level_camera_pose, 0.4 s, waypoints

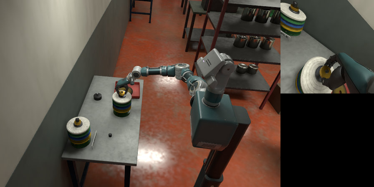R -74 1049 1295, 0 100 1, -99 0 12, 33, tips 14 22 124, 24 70 126, 6 70 125, -10 43 56, -22 42 51. Base. Camera 1246, 4 63 78, 100 -6 0
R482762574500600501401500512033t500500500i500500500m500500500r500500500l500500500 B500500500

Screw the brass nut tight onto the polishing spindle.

R481762574500600501425499566018t504526492i498487497m500489497r499500500l501499501
